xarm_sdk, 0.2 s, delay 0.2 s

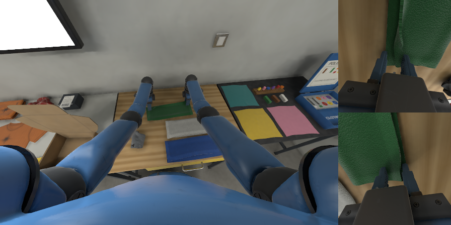R 694 -147 829, -2 0 -100, 99 13 -2, 32. L 642 158 826, -20 6 -98, -97 -16 19, 32. Base. Head 0 56. Camera 102 0 1552, 56 0 -83, 0 -100 0
right.set_servo_cartesian([693.6, -146.7, 828.5, -179.1, 0.0, 97.4])
right.set_gripper_position(291)
left.set_servo_cartesian([641.5, 157.6, 825.8, 169.3, 4.9, -81.3])
left.set_gripper_position(286)
base.move(0.0, 0.0, 0.0)
head.move(0.0, 56.0)

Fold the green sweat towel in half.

right.set_servo_cartesian([706.1, -144.9, 834.9, -186.0, 0.2, 97.3])
left.set_servo_cartesian([657.6, 160.1, 830.1, 178.2, 4.3, -80.6])
